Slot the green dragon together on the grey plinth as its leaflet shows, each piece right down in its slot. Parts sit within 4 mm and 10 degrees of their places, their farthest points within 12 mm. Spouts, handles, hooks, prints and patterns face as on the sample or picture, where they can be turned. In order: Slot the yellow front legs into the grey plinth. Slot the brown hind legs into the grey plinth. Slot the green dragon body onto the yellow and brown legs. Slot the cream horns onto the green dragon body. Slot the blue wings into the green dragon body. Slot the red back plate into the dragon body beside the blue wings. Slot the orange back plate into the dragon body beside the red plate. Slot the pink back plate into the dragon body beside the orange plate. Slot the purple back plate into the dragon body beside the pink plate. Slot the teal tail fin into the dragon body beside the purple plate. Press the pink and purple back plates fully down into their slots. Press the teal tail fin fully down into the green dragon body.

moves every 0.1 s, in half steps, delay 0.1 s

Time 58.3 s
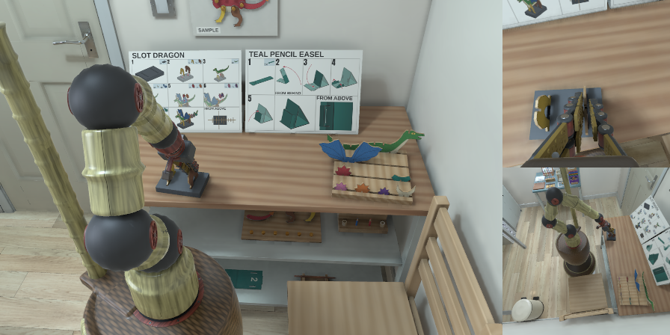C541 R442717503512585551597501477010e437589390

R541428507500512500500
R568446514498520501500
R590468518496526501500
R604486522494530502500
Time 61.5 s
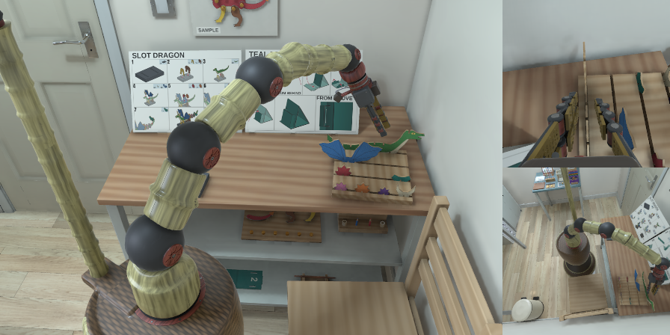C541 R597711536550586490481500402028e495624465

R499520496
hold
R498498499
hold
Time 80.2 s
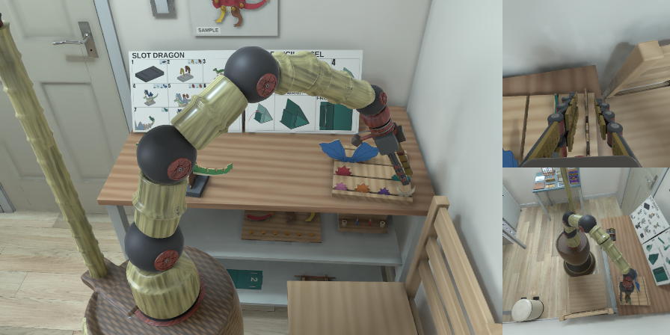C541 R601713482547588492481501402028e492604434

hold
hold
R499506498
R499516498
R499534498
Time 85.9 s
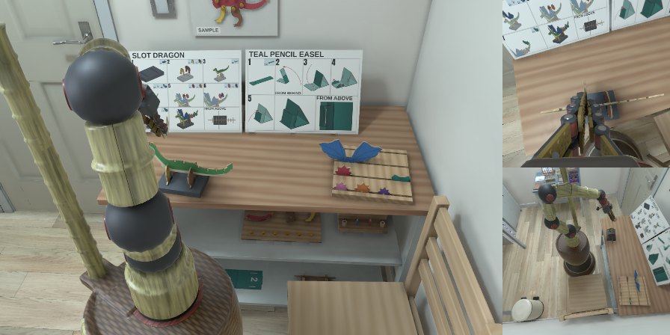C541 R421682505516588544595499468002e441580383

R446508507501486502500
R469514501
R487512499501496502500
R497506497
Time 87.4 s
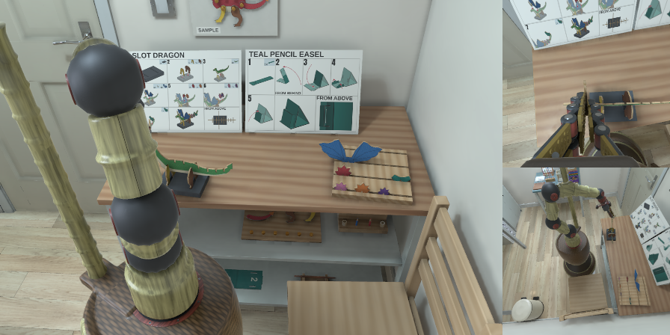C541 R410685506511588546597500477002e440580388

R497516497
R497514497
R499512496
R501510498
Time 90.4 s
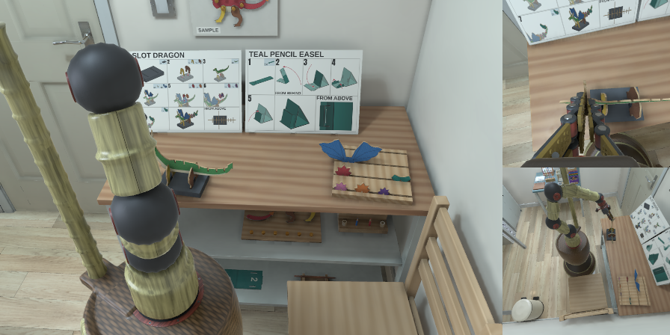C541 R410695506510588546597501476009e439581391

hold
hold
R501486498
R501474498
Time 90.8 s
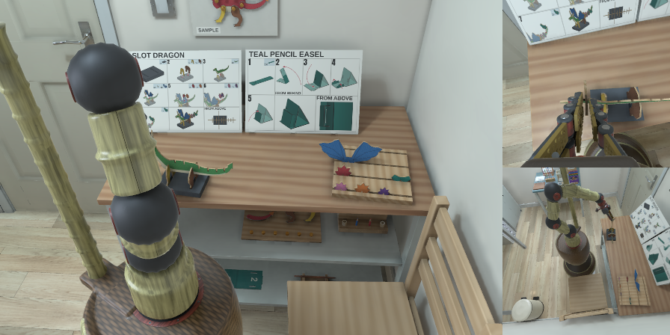C541 R410694506510588546597501476010e439581391

R504458499500502500500
R512448499500504500500
R540450503500512500500
R571460507498520499518
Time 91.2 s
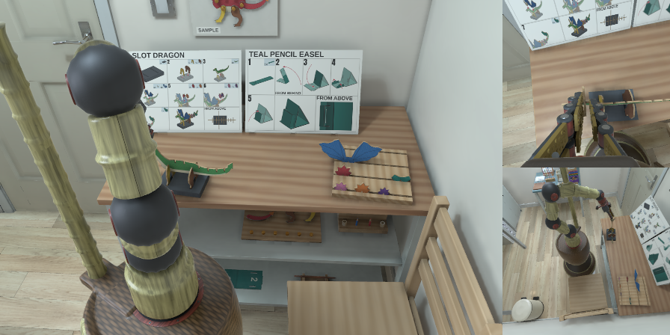C541 R412686506511588546596501474010e440580388

R595474510496526501500
R607486509496528501500
R611494510494530502500
R611498510494532502500
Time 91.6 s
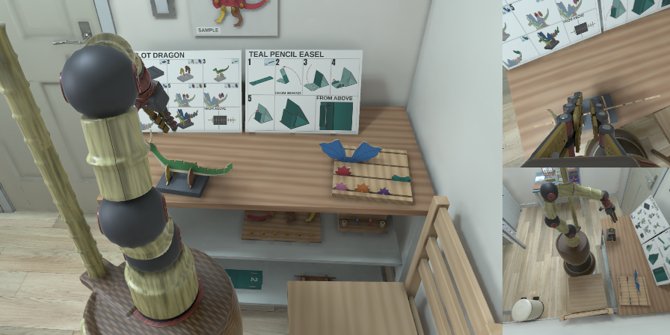C541 R432682509518590541590502456014e439579386

R611502510492532502500
R610506508492532502500
R610506508492532502500
R610508508492530502500
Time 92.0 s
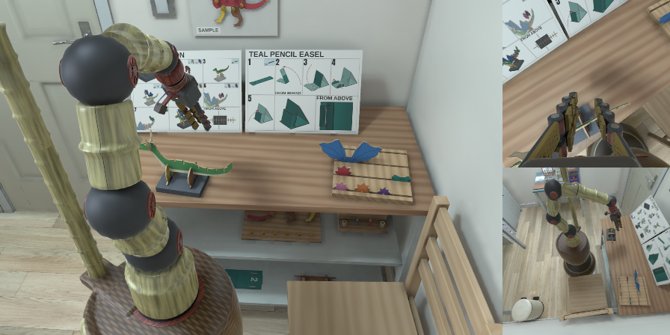C541 R455683511523592530578501437028e436578393

R611508510495530504500
R611510510497532503500
R609510510498532501500
R609510510499532498500
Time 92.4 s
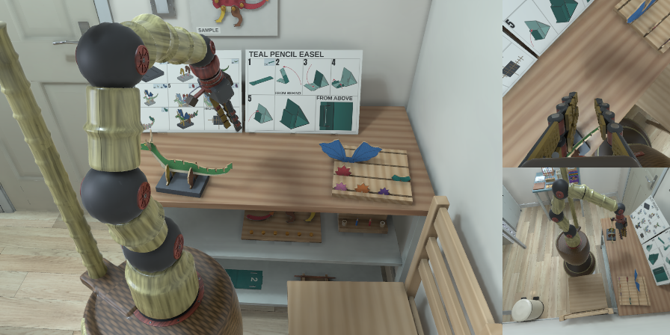C541 R479685514525595521562501421028e438578404

R611512510501530496500
R611512510502530493500
R611512510502530493500
R609512510504532491500
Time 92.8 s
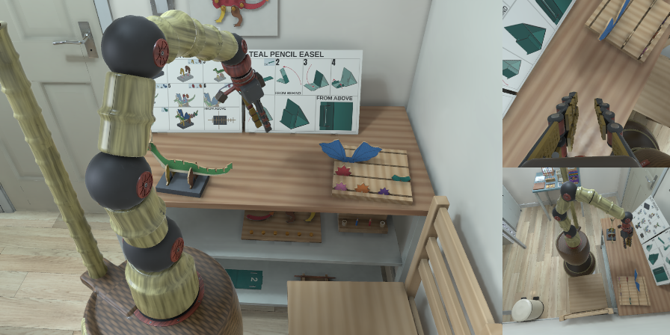C541 R502688517530594515543501410028e444580416

R609512510503532489500
R609512510502530487500
R609512508502528487500
R605512510502528487500
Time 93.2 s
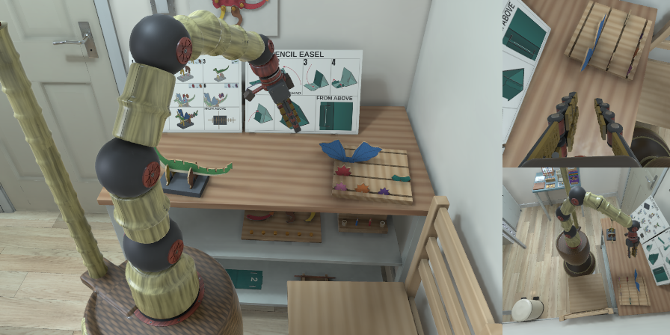C541 R525691519539592508521500402028e453584427

R600512509502528487500
R596512510502528487500
R590514508501526489500
R586514509502522491500
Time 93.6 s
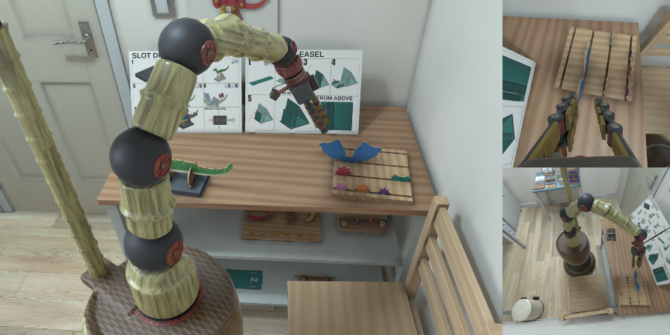C541 R546694522547588500501500400028e462590438

R579514508500520492500
R573516506500520494500
R559520504501518496500
R547522503501512498500
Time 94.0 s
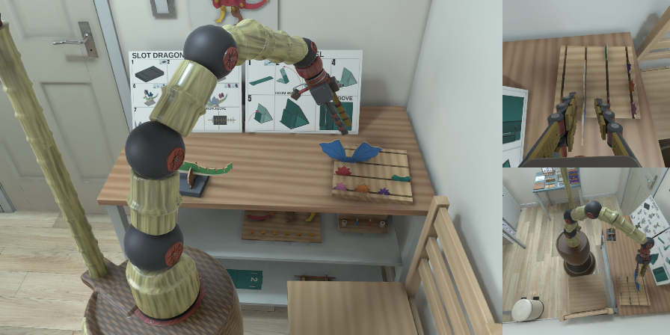C541 R563698523549587492485500401028e472598447

R528518502501506498500
R510514499
R499506498499500498500
hold
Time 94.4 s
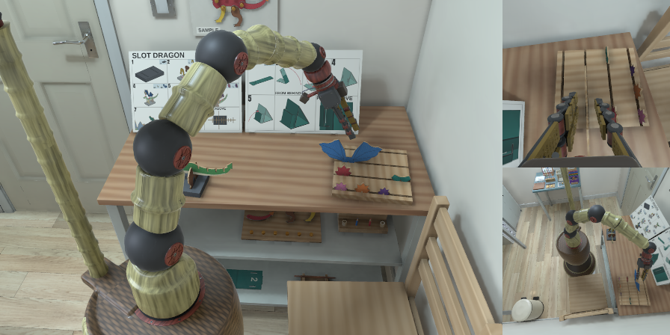C541 R568702524549586491481500402028e476602451

hold
hold
R499508498
R499520498
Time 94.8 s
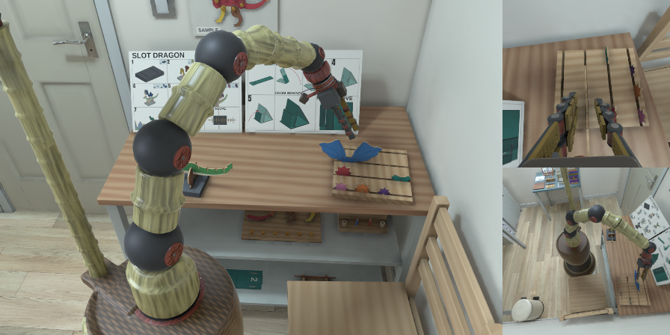C541 R568702524550586490481500402028e476603451

R499542498
R498558499
R497568497
R497564497502500499500
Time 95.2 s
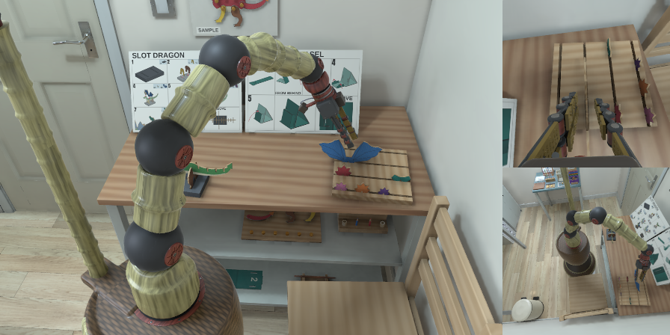C541 R568715524550586490481500402028e478607455

R499552496
R499540496502500499472
R499526498
R499516496501500502500
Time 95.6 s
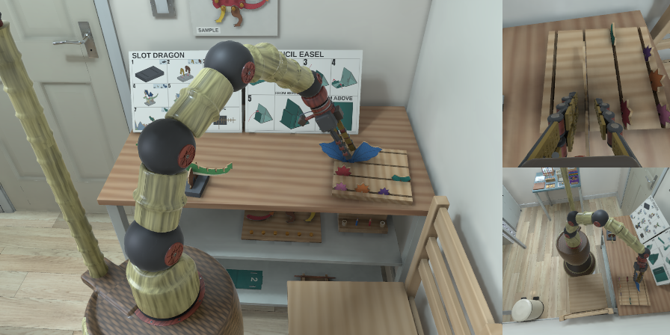C541 R567724524550586491481500402028e480610456

R499504498
hold
hold
hold
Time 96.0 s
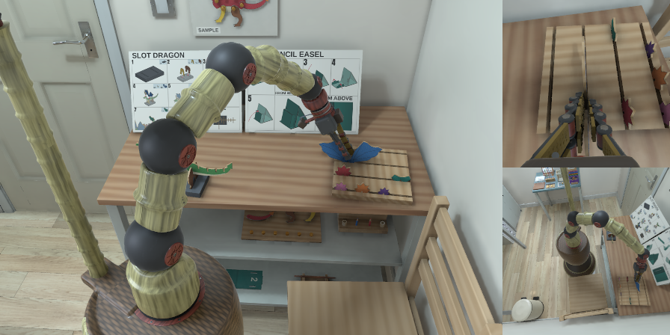C541 R567726524549586491481500402004e480611457

hold
R501486498
R499474498
R488462495500496500500
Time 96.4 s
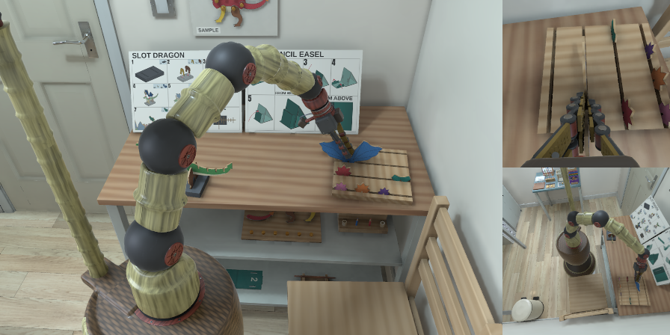C541 R568724524549586491481500402003e480611457

R471458494500492500500
R443458489500484500500
R419460486499474504500
R402464484500468506500
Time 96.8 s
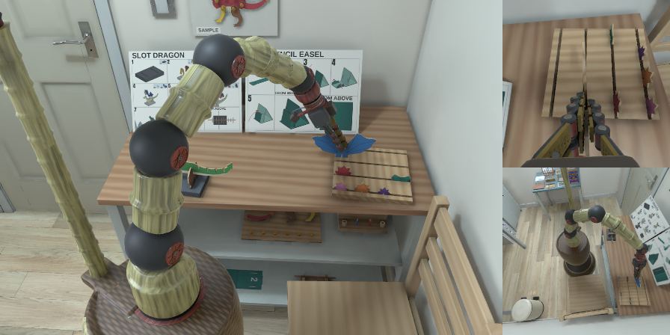C541 R559717523550586495490501401003e475605452

R396468484498468509500
R393474483498468513500
R391476483498466515500
R391478483498466513500
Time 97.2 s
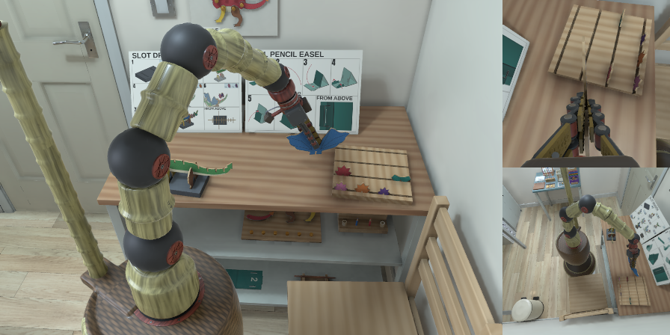C541 R537710520545589506514500401003e462594440

R391478481496466514500
R391478481495466512500
R391480483497466511500
R391482483496466507500
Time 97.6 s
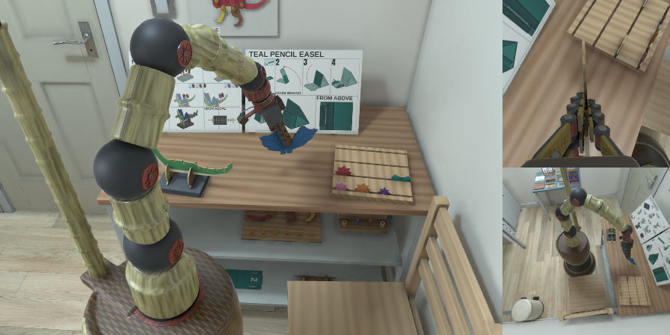C541 R513706516536592514539499408003e452586428

R391482483497464505500
R391480481499464502500
R391480481501466502500
R391480483504466499500
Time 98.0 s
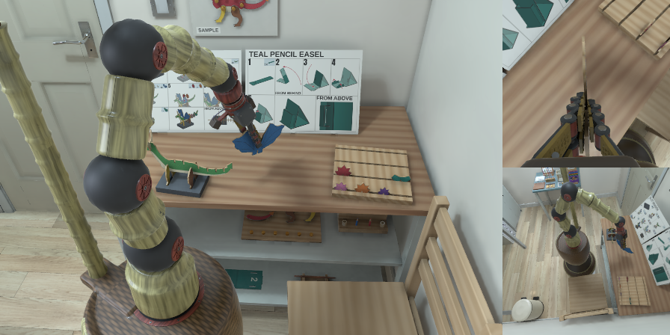C541 R490703513530593521561499421003e443582416

R391482483505464496500
R391482483507464494500
R394482485507466496500
R398484486508468498500
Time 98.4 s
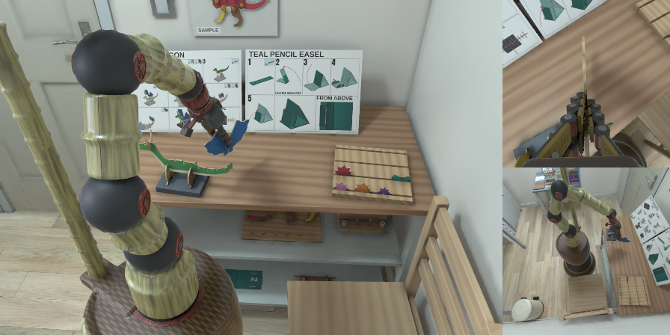C541 R467699509527590533579498439003e437580401

R402486484508468498500
R404488486508468498500
R409488487508470498500
R416492489506472498500
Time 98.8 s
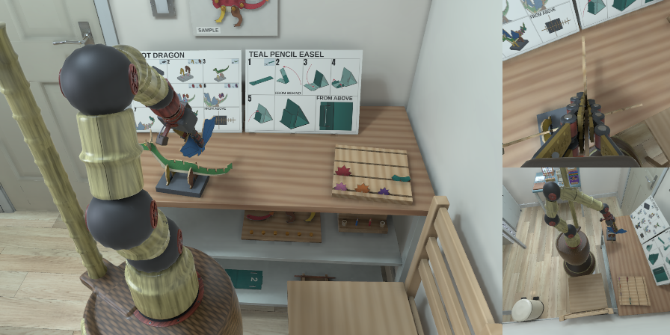C541 R446697506522587543591498458003e437580389

R422496489502476501500
R433502490501478502500
R445506491501482502500
R467510493501488502500
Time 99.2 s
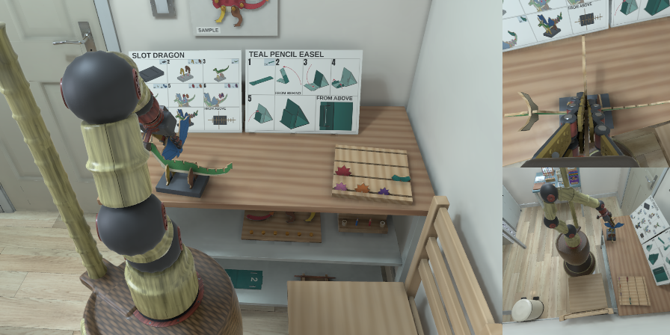C541 R429697504514586549597498475003e439581385

R486512496
hold
hold
R499496498
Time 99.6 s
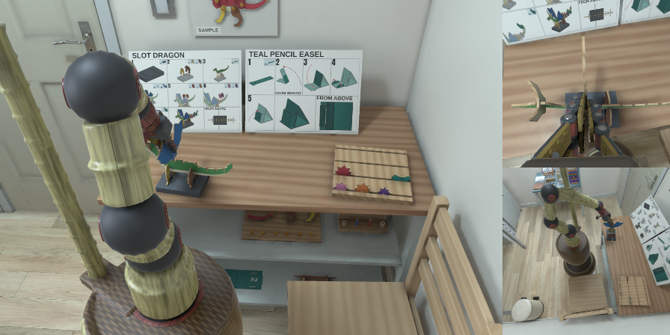C541 R428700504512586549597499477003e439581386

hold
hold
R500504500
R499510502499500502500
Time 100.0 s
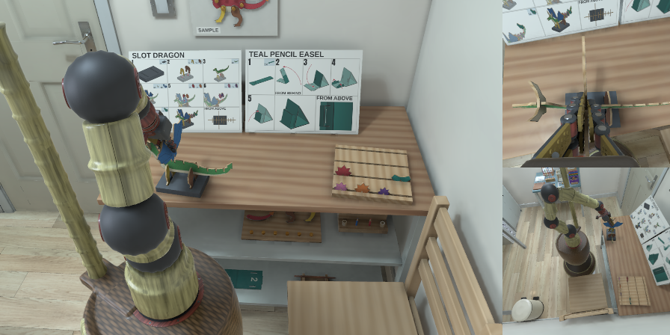C541 R427700504512586549597499477003e439581386

R498514501
R501514498
R503512495
R501508496
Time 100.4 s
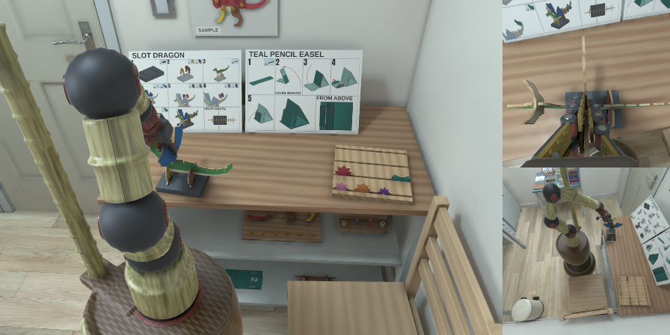C541 R427703504512587548597500477003e438582389

hold
R499500498
hold
hold
R501502498
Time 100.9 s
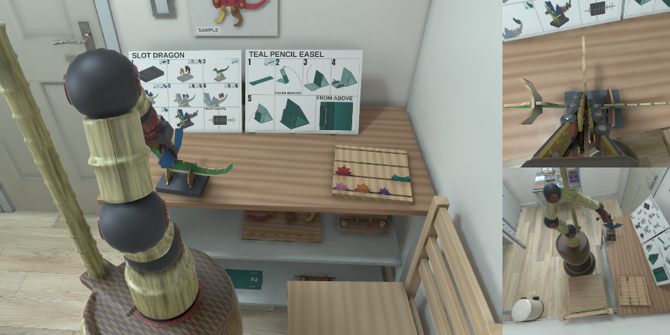C541 R427704504512587548597500477003e438582389

R501508498
R501510498
R501512498
R501510498
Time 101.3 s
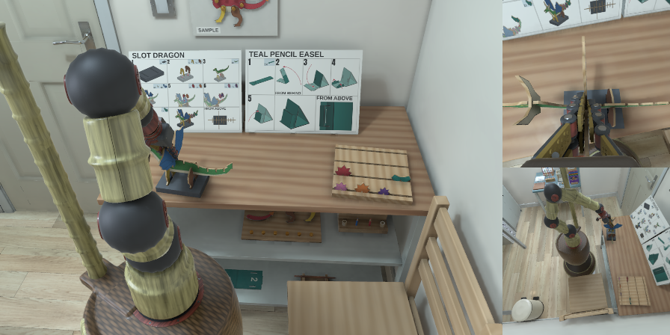C541 R427706504512587548597500477003e438582390

R501512498
R499510498
R499506498
hold
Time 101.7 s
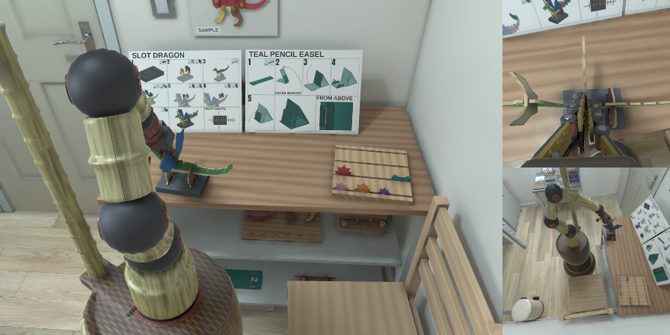C541 R427708504512587548597500477003e437583392

R501506498
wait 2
R501502498
R501498498500500500510
R501498498500500500509
hold
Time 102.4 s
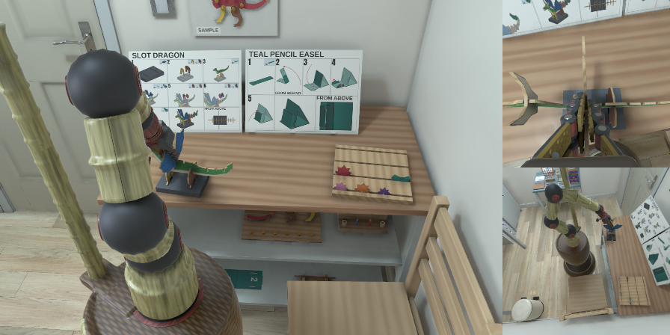C541 R427708504512587549597500477003e438583391

hold
hold
hold
hold
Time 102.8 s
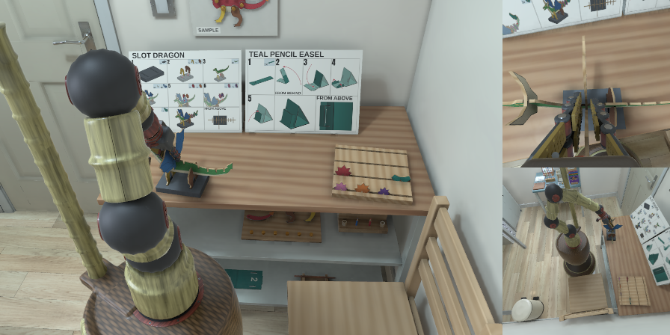C541 R428709504512587548597500477015e438583391

hold
R501486498
R501472498
R499454498
R499442498
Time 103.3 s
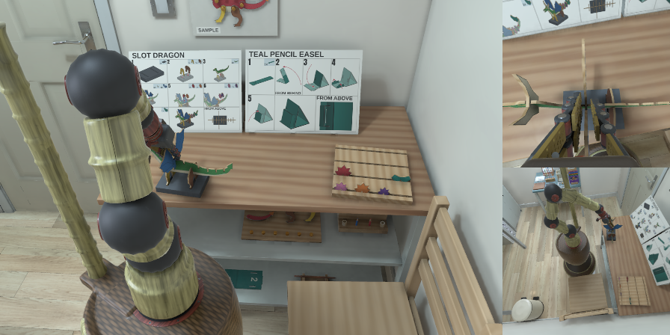C541 R428706504512587549597500477015e438583390

R504442499
R514452498500504500513
R539466499500514500500
R567478502498522501500
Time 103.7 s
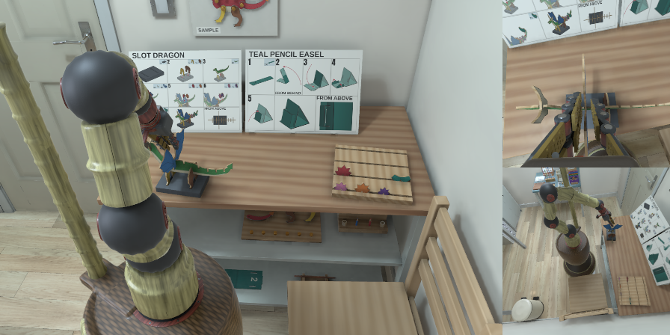C541 R429695504512587548597500476015e439580384

R592490501494530502500
R604496501492534502500
R610502500493536504500
R610506500491538505500
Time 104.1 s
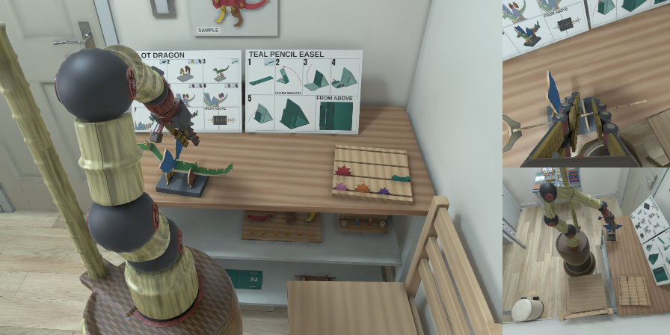C541 R449693505520589541589501455027e436579387

R610508498491538505500
R610510500491538505500
R610510498491538505500
R610512500493536504500
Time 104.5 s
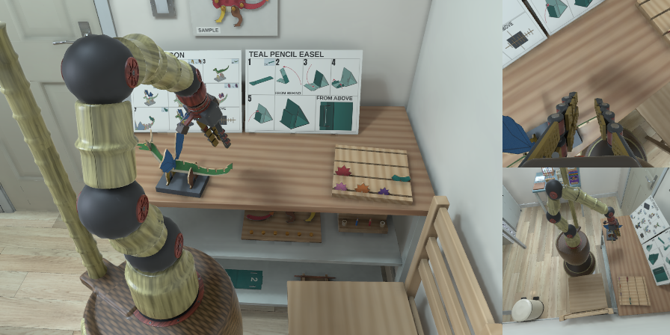C541 R469695505524592530576502435028e436579396

R610512500496536501500
R610512500498538499500
R610512500499538498500
R610514500501538496500
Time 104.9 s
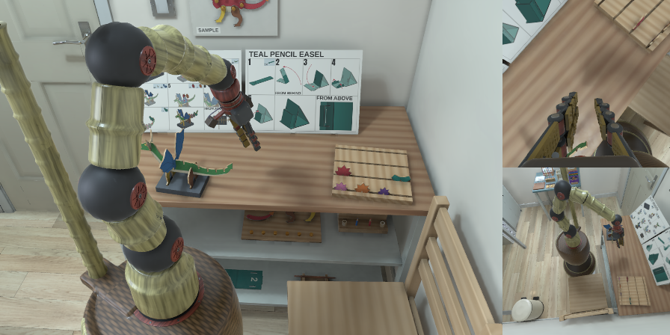C541 R493698506527594519556501417028e441580408

R610514500504536491500
R610514500505536488500
R606514501504536486500
R604514499502536487500
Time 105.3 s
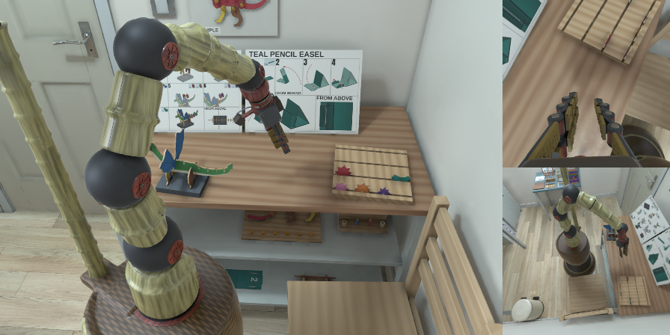C541 R516702507535593512532501405028e449583419

R600512500502534487500
R596514500502530487500
R589514499501530487500
R584516501501528489500
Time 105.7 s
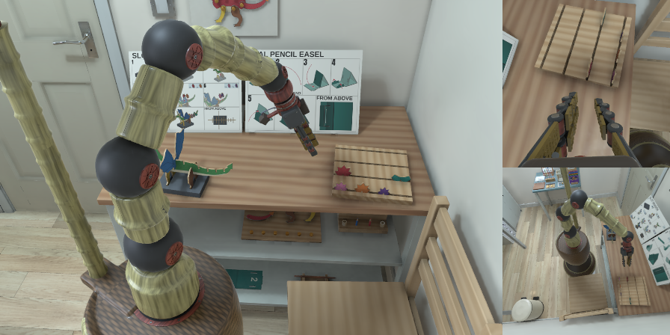C541 R537705507544590504508500400028e458588429

R579516500500526492500
R573518500500524494500
R560520499501520496500
R546522499501514496500
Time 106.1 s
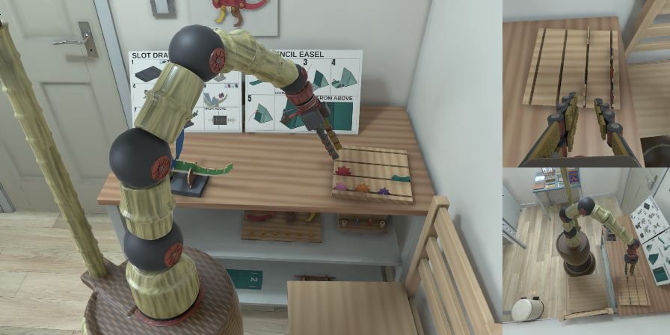C541 R554709507548587494488500401028e468594438

R527518499499508498500
R510514499
hold
R499500498501500498500
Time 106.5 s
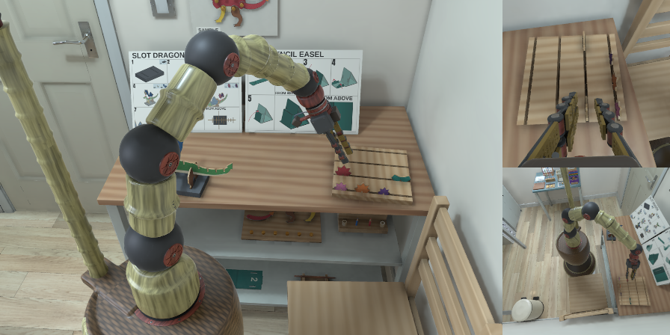C541 R561714508548587490481500402028e473599443

hold
hold
R499504498
R499514498
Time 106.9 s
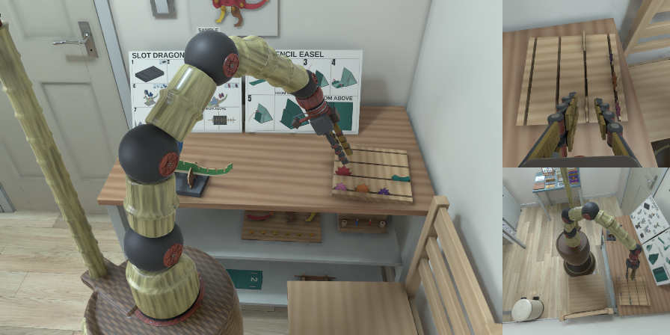C541 R561714508549587491481500402028e473599443

R499528498
R499536498
R499536496
R499528496500500500472
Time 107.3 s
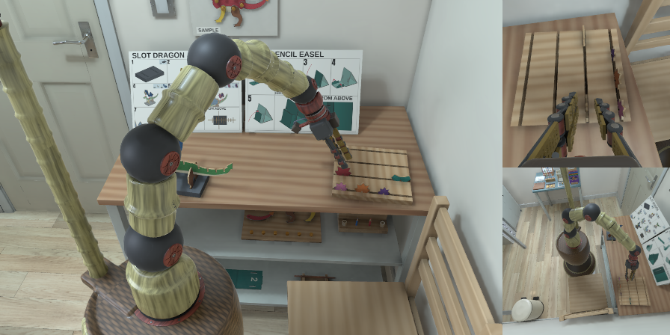C541 R561720508549587491481500402028e474601445

R499516498
R499510498
hold
R499500498
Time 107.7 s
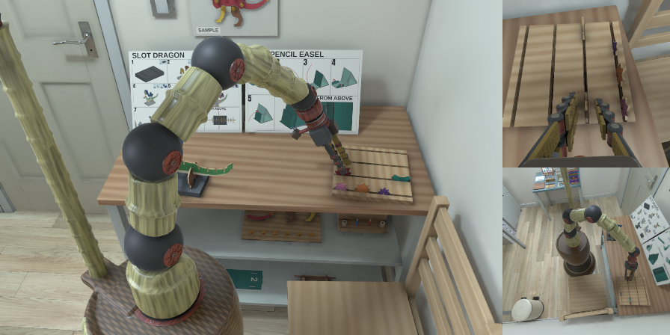C541 R561725508549587490481500402028e475603446

hold
hold
hold
hold
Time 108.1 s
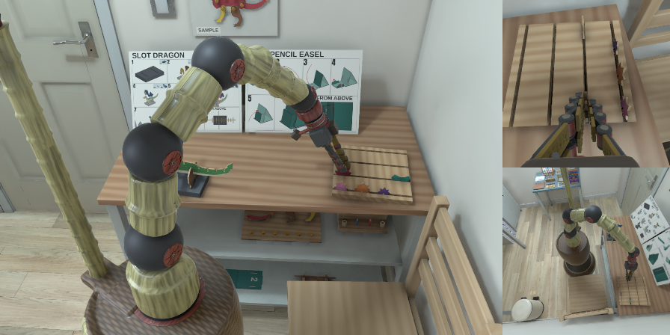C541 R561725508549587490481500402004e475603446

hold
hold
R499486498
R499474498
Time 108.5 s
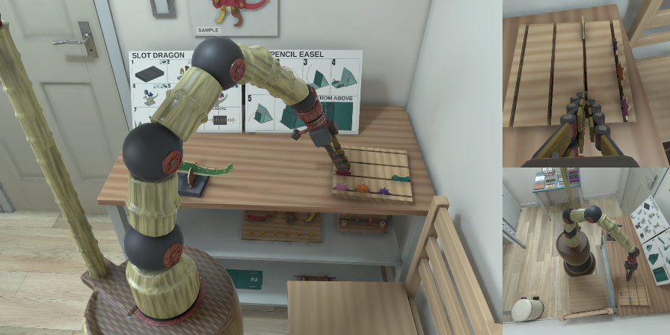C541 R561725508549587490481500402003e475603446

R495460497
R487450498500496500500
R466438497501488502500
R443432496501480502500
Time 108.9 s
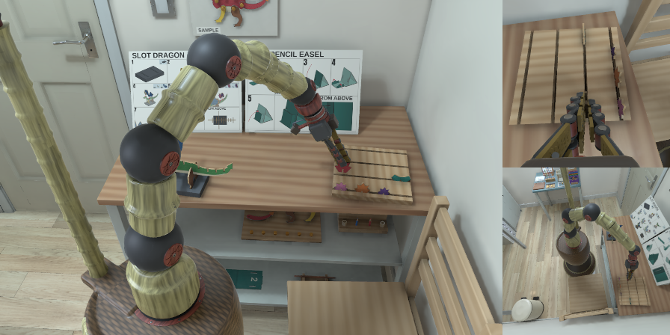C541 R560718508549587491482500402003e473600443

R422438495501474504500
R407450495500468508500
R401462495499466511500
R399470496498464513500
